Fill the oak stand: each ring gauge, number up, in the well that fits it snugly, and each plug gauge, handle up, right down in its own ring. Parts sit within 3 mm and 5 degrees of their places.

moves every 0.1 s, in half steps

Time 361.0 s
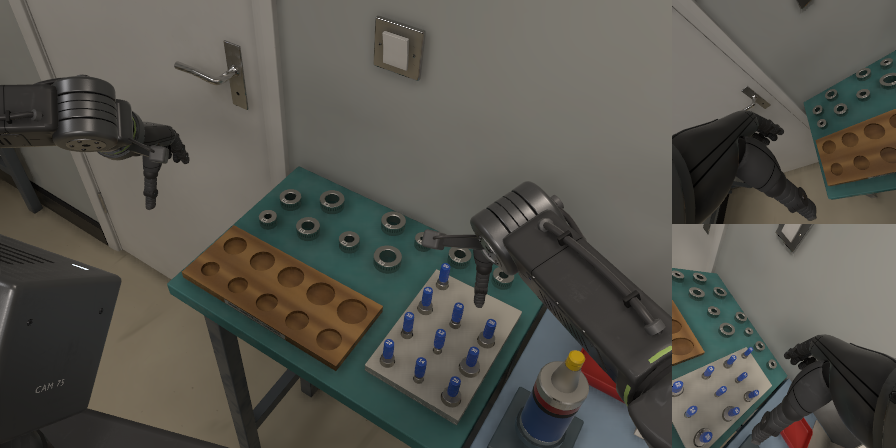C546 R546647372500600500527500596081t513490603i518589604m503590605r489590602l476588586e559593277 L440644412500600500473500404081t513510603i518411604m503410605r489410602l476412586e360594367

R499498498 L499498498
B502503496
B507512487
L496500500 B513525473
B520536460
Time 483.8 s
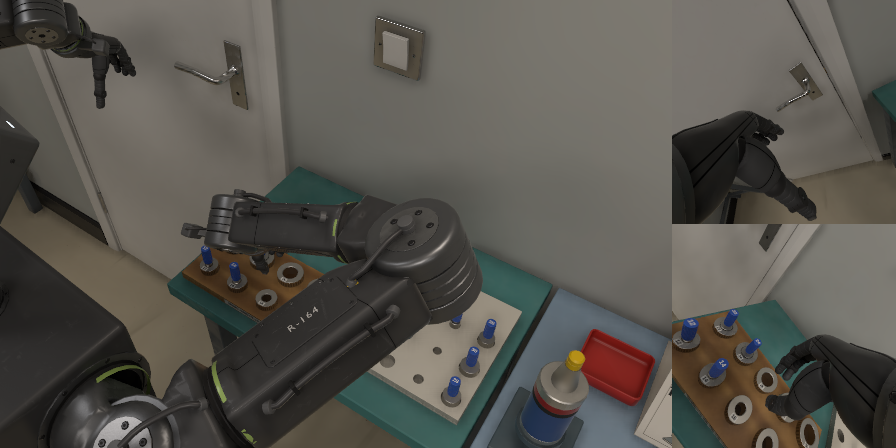C546 R476684408502600499537500593027t513519604i520559606m506559605r492534554l482533548e520611344 L407644470500600499474499403081t513510603i518411604m503410605r489410602l476412586e328611428

R633502458500516500500r500500502
R633504458500516500500r500500501l500500501
R633506458500518500500
R636504458500518500500
R636506458500518500500e520518401
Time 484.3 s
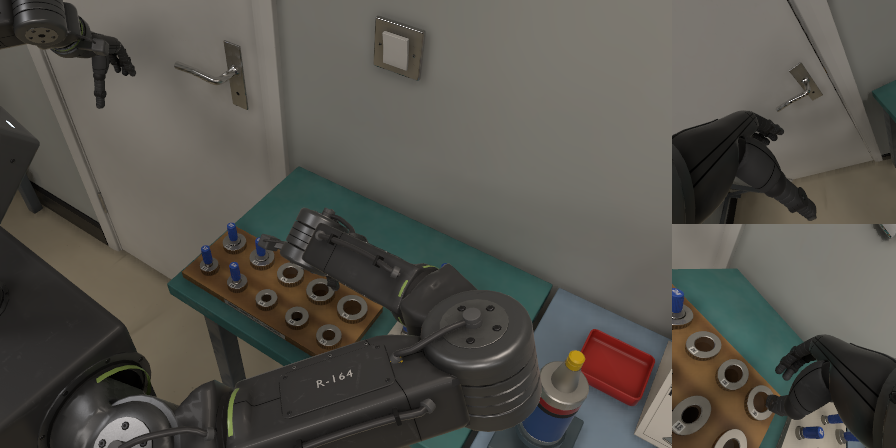C546 R504685399500600499548501588027t513519604i520559606m506559605r492534555l482533550e531616320 L407644470500600499474499403081t513510603i518411604m503410605r489410602l476412586e328611428

R636504458500516500500e513516408
R634504459501518499500e507514417
R633504458501518499500e504524425
R633506458501518499500
R633506458500518500500
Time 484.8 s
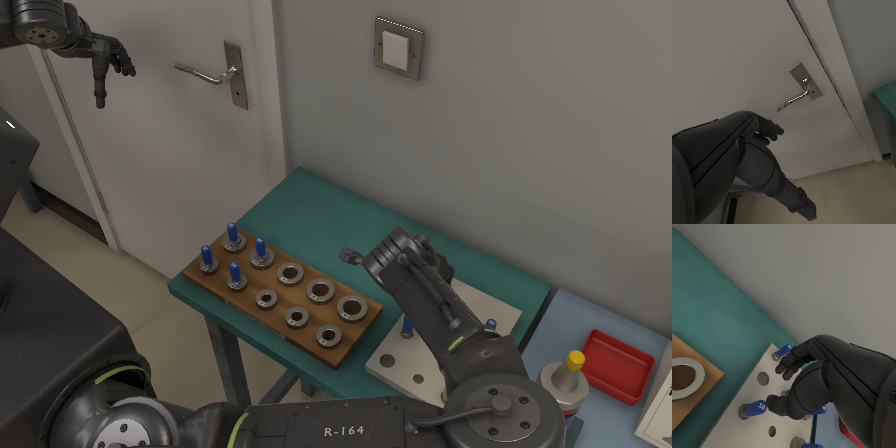C546 R533686391500600499559500581027t513519604i520559606m506559605r492534555l482533550e533620302 L407644470500600499474499403081t513510603i518411604m503410605r489410602l476412586e328611428

R633508458500518500500
R630512458500516500500e500534463
R612516465501514499500e500528475
R588520472501512499500
R554516483
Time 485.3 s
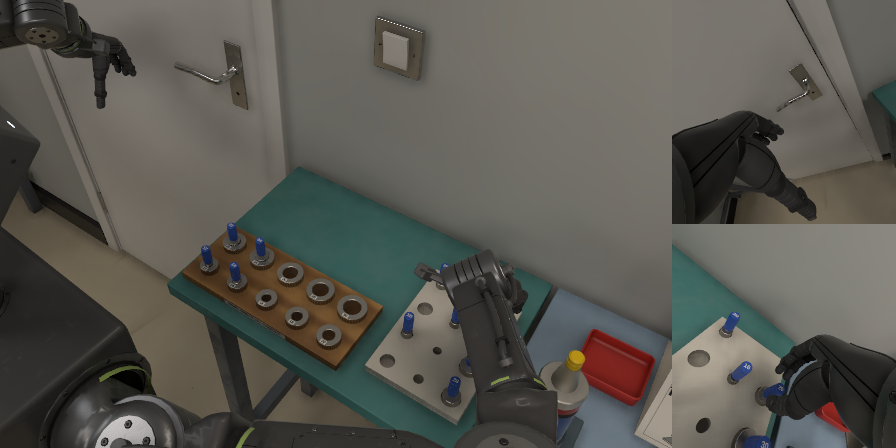C546 R557690384499600500567501574027t513519604i520559606m506559605r492534555l482533550e533626294 L407644470500600499474499403081t513510603i518411604m503410605r489410602l476412586e328611428

hold
hold
hold
hold
hold
R499526499t500502500i500496500m500497500
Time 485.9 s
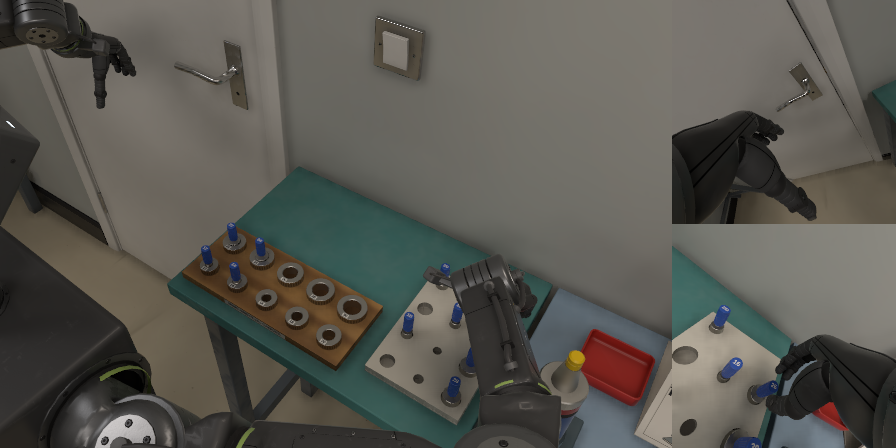C546 R559690384500600500568500574027t513519604i520559606m506559605r492534555l482533550e533626294 L407644470500600499474499403081t513510603i518411604m503410605r489410602l476412586e328611428

R499550499t500505500i500494500m500495500
R499550499i500494500m500495500
R499528499t500504500i500494500m500494500
Rt500503500i500494500m500494500
Rt500503501i500494500m500494500
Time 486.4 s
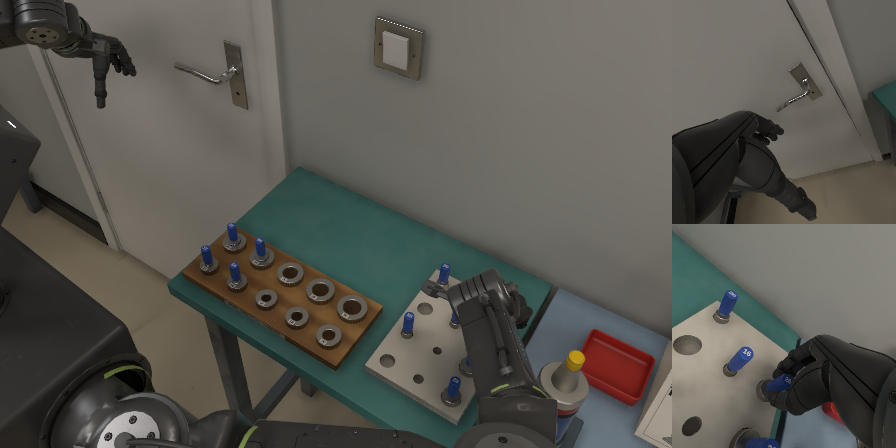C546 R559697384500600500568500574012t513525604i520550606m506550606r492534555l482533550e533629295 L407644470500600499474499403081t513510603i518411604m503410605r489410602l476412586e328611428

Rt500504500i500493499m500494499
Rt500501500i500498500m500494500
R499500499t500506498i499497499m499498499
Rt501511497i499495498m499497498r500500498l500500498
Rt501512496
